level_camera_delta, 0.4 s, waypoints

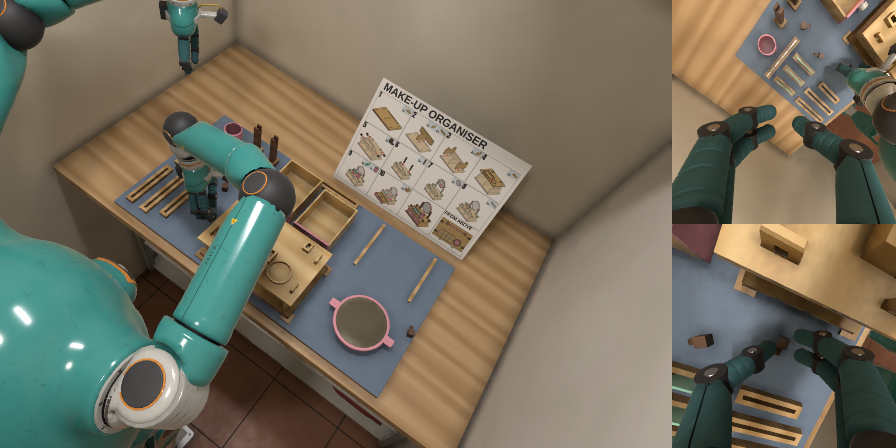R -136 958 616, 21 97 -15, -14 -12 -98, 18, tips 0 -17 144, 12 18 146, -12 18 146. L -196 695 810, -1 100 0, 8 0 -100, 16, tips 0 17 145, 12 -16 146, -12 -16 146. Base. Camera 1020, 15 84 53, 98 -17 0

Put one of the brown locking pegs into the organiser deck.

R505504497500500500504t500497501i500502501m500501501 L500500499500500500501t500499500i500500500m500500500 B500500500
